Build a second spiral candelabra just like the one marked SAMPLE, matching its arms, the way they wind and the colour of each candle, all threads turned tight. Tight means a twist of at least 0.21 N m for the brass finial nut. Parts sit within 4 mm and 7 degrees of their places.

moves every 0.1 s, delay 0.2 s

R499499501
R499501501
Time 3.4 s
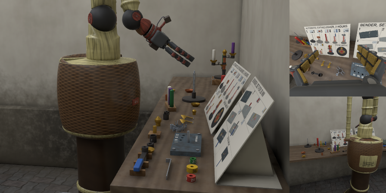C513 R545551618580557520514515402132e469416640

R499505501e501507499
R499512500e501514500
R499519501e501521499
R499523501e503524496
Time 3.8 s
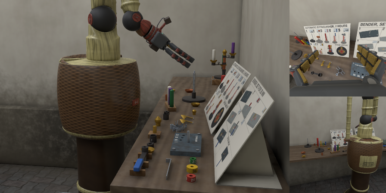C513 R545553618580557520514515402132e469417640

R499525501e503525495
R499524500e502525496
R499521500e501523499
R498519500e500522500
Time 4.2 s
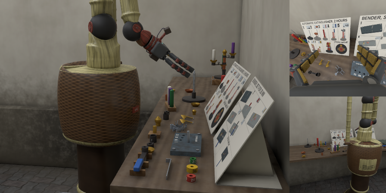C513 R545563618580557520514515402132e470426639

R498520501e501522500
R499520501e501523500
R500521501e502523499
R499520500e501522499
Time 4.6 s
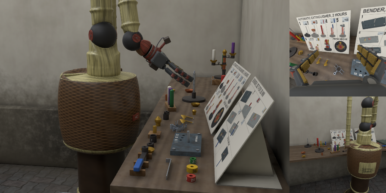C513 R544572618580557520514515402132e469435639

R499520501e501522499
R499519501e501522500
R499519501e501522500
R499517500e500520501
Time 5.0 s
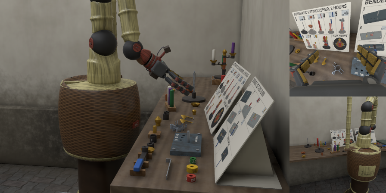C513 R545580618580557520514515402132e470444639

R499513500e498517504
R499506501e498511505
Re500505502
hold
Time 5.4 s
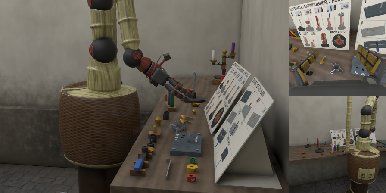C513 R545588618580557520514515402132e469452640

hold
hold
R499488500500499501460
R499474500499498502460
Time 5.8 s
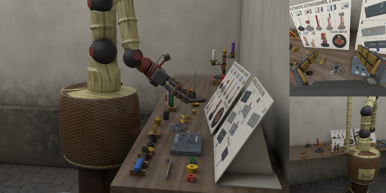C513 R545588618580557520514515402132e469453641

R499459501498496503460
R499450502498495503500
R500443502499494504500
R501441502499493504500
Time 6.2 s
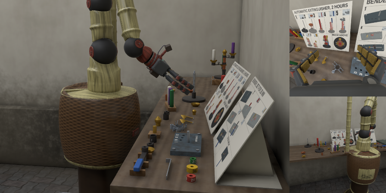C513 R544577618577560522517514402132e464448649

R504441505498493504500
R507443510498493504460
R513446519498493504460
R518452527498494504460
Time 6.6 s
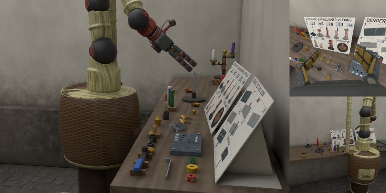C513 R545553620571565526524512404117e454441666

R524461535498494504460
R528470540498494504460
R531480544498494503460
R532487546498494503460
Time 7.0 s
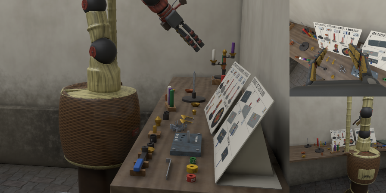C513 R554536632564571529531511405080e445439678

R532494548498494503500
R532497548498494503500
R532499548498494503500
R532499547498494503500
